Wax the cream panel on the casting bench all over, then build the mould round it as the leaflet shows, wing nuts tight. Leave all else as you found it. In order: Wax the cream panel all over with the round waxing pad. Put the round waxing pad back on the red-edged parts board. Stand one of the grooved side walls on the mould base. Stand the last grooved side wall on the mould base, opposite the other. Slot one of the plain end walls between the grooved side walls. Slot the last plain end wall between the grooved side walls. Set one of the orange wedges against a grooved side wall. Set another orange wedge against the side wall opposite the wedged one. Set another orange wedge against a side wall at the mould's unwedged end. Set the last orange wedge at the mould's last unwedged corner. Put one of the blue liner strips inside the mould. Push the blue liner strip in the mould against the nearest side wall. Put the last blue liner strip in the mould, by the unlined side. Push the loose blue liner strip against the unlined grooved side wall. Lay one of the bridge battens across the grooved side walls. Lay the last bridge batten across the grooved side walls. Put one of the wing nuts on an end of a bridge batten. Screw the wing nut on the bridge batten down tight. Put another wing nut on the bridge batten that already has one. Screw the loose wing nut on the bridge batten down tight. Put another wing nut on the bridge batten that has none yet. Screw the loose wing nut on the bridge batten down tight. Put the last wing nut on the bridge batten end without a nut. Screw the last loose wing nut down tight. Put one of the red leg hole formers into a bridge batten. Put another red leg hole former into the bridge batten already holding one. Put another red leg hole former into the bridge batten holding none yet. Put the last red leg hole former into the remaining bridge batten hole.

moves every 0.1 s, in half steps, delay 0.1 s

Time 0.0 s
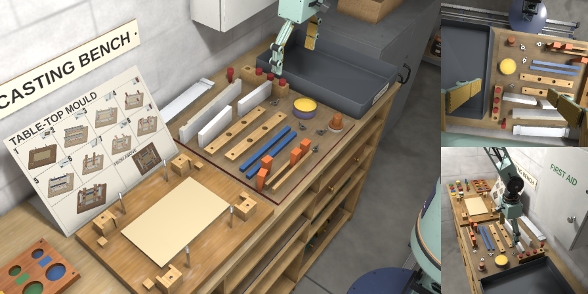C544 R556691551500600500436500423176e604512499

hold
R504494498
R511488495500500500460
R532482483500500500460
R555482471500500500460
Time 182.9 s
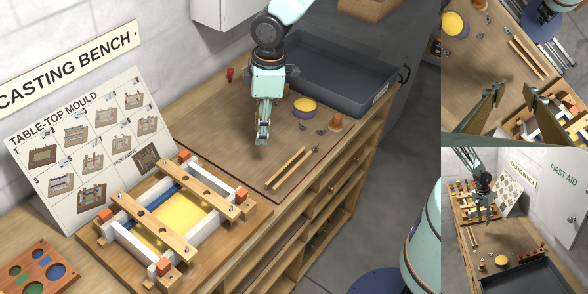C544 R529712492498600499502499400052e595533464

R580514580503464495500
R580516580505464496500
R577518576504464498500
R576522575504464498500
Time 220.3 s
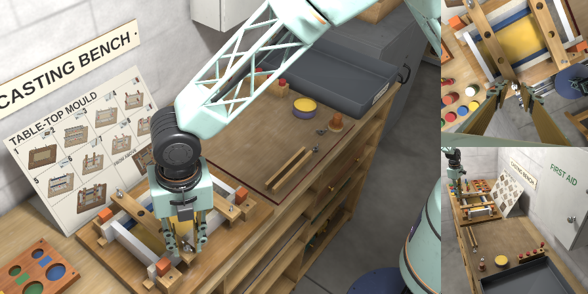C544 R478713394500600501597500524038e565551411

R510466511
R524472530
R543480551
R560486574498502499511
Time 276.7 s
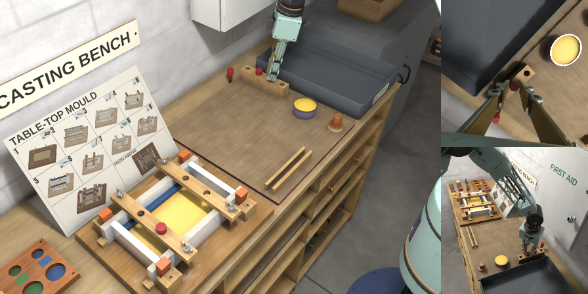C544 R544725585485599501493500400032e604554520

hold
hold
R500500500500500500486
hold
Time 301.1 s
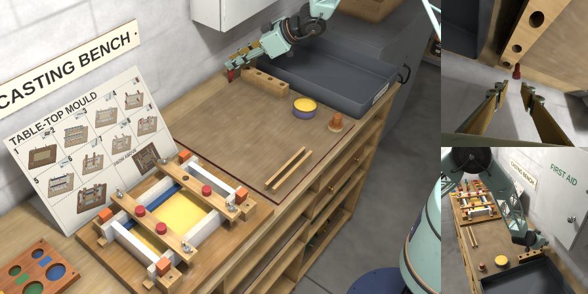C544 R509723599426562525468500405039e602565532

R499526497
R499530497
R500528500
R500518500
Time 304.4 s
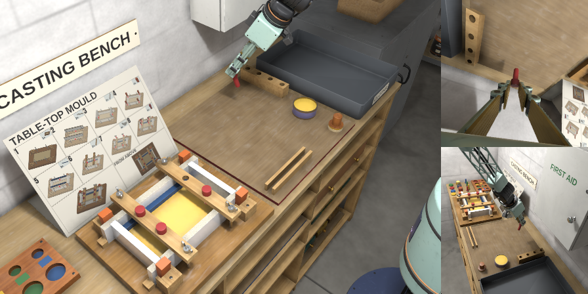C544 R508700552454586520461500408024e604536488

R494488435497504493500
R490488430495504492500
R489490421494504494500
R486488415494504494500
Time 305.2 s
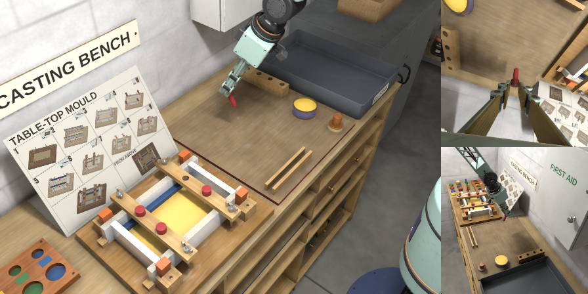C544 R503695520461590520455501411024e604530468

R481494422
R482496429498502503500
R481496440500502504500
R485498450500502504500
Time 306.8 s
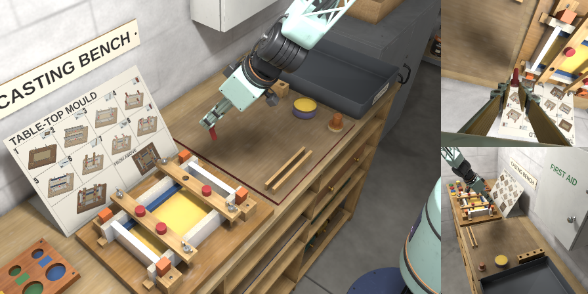C544 R491693479451582529449500414024e601527444

R475500443507502512500
R465500428509504515500
R458502414513504520500
R456506410514504523500
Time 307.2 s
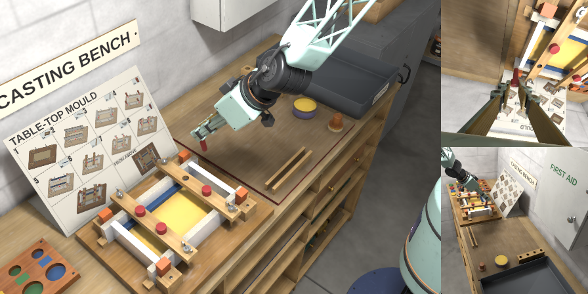C544 R485693467445576535446500416024e597529436

R457510415513502525500
R464516434510500521500
R476520456507500514500
R489528481505498508500
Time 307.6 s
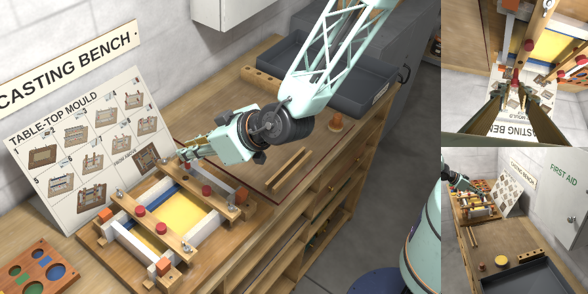C544 R477695451436564543444500417024e586535423

R496530495
R499524502
R502514501498500499500
hold
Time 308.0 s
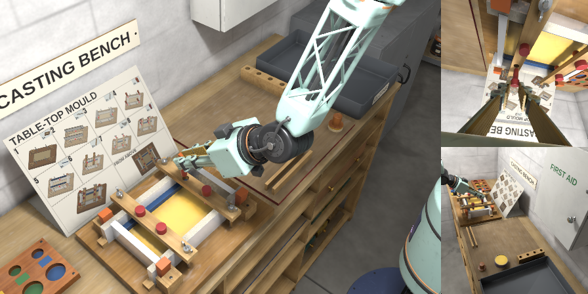C544 R476700449434562543445500416024e579540420

R502504501
hold
hold
R499504502
R501510503
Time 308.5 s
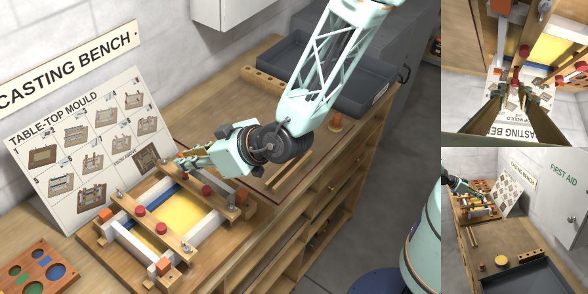C544 R476701450435562543445500416024e578540420

R499516502
R500520500
R500528500
R500536500
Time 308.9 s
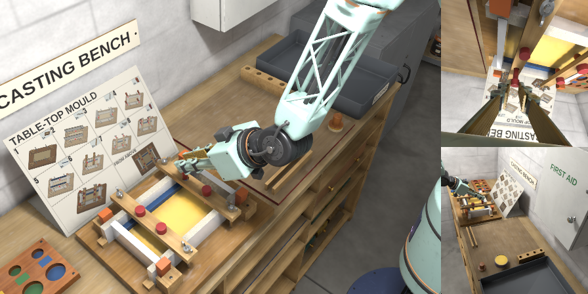C544 R476704450435562543445500416024e575542419

R500540500
R500536500
R500526500
R500518500
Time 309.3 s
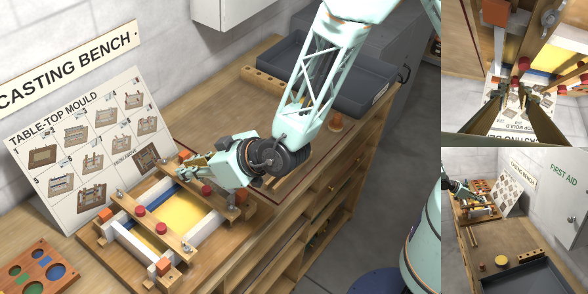C544 R476711450435562543445500417024e569547419

R500508500
hold
hold
R500504500501500498512
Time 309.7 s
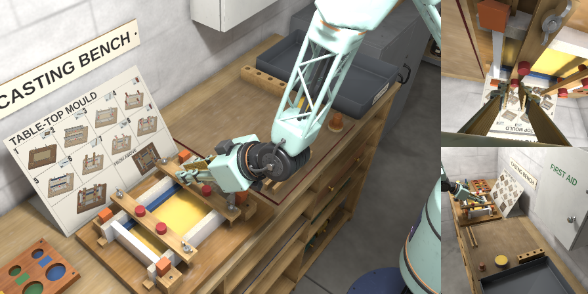C544 R476713450434562543445500416024e567548418

hold
hold
hold
hold
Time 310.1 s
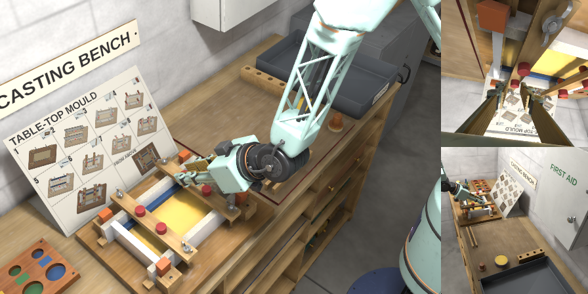C544 R476714450435562543445500416036e566549418

hold
R500492500
R500480500
R501460506498500499500
R500436514
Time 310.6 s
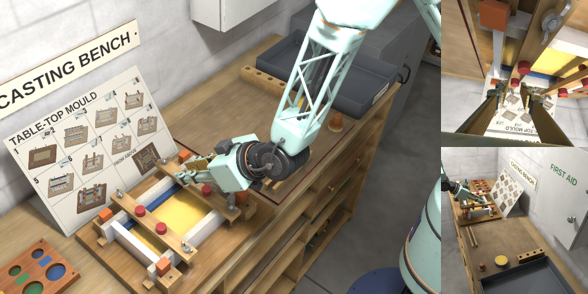C544 R476712450435562543445500416036e568548418

R502420530495502492540
R505420548491500485540
R508432555487500480540
R510452547487500482540
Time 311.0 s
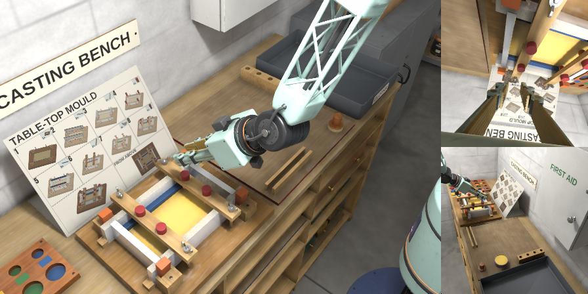C544 R476698455438567542445501417038e583537425

R511470531490500486540
R513480528491500487527
R513480528491500487500
R514482526491500487500
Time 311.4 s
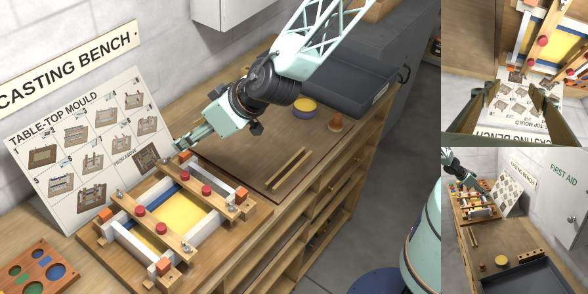C544 R479690463446576536445500416091e594530433

R516486520491502487500
R516490515493502488500
R519490512493500488500
R519490515494500487500
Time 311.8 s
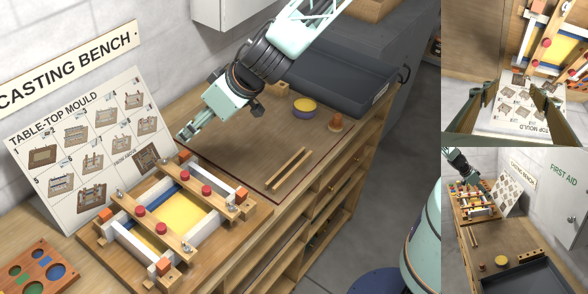C544 R482687468453583531445500417091e599528436

R520490513493500486500
R525492509491500485500
R531494508489500484500
R537496505489500484500
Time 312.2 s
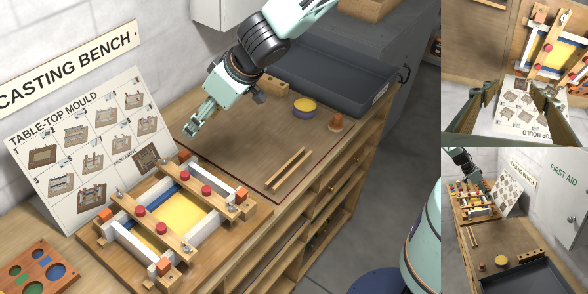C544 R486685470461588527445500417091e602526439

R540494504489500484500
R546496499487500482500
R552500493487500480500
R549508491489500484500
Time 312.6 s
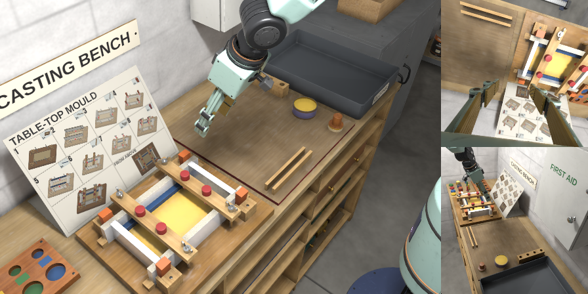C544 R494684471470594519445500417091e606525441

R536512492
R523510493
R509506497499500497500
hold
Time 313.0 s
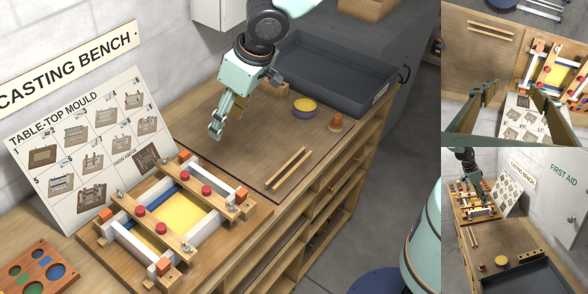C544 R502685469477596515445499417091e608524442

hold
hold
hold
R500500500
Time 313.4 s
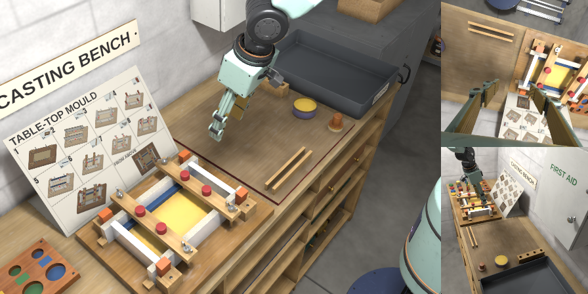C544 R502686469477596515445500417091e607524442

hold
hold
hold
hold
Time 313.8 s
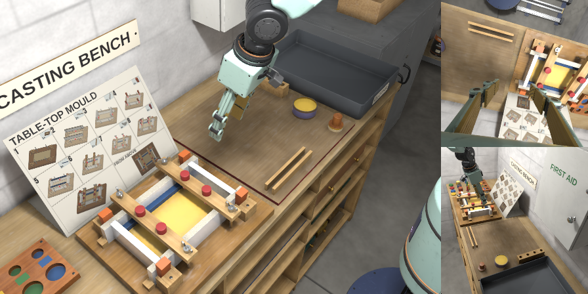C544 R502686469478596515445500417091e607524442

hold
hold
hold
hold
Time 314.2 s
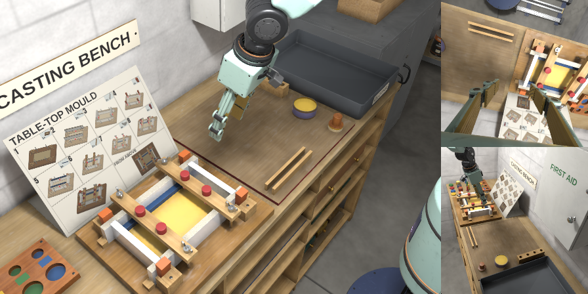C544 R502686469478596515445500417091e607524442

done
